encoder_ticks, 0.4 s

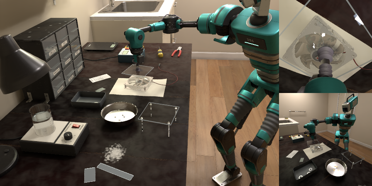R joints 100 72 -66 80 -97 92 -84, 458 -408 62, 0 0 -100, -100 -1 0, 0. Torso joints 323. Camera 1144 659 625, -47 -74 -48, -82 56 -5
3184,2869,1297,2963,942,3093,1095,0,323

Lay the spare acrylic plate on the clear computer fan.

3168,2790,1288,2937,915,3068,1086,0,323
